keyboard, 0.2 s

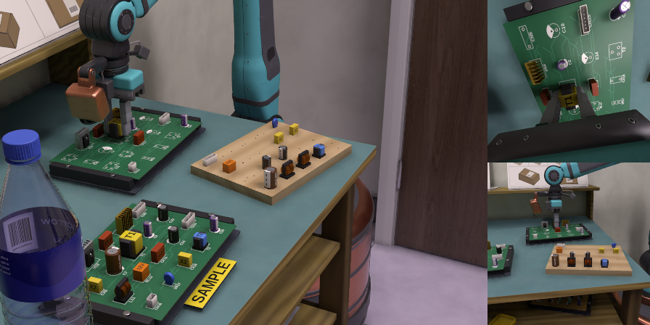R -262 685 1464, 0 100 0, 92 0 -39, 29. Camera 1582, -1 46 89, 100 2 0

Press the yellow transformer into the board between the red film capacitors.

> f7 x29
